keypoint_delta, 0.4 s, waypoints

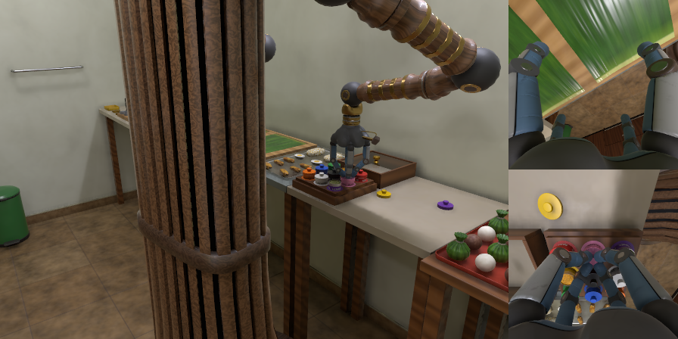R 329 498 1347, 0 100 0, -99 0 17, 10, tips 0 -15 178, 15 0 178, 0 15 178, -15 0 178. L -155 418 1958, 0 100 0, 71 0 -70, 195, tips 0 110 179, 110 0 179, 0 -110 179, -110 0 179. Base. Camera 581, -1 34 94, 100 2 0

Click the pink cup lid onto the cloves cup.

R501490500505501499496501500t500497500i503500500m500503500r497500500 L500500501501500500501500500 B499501500
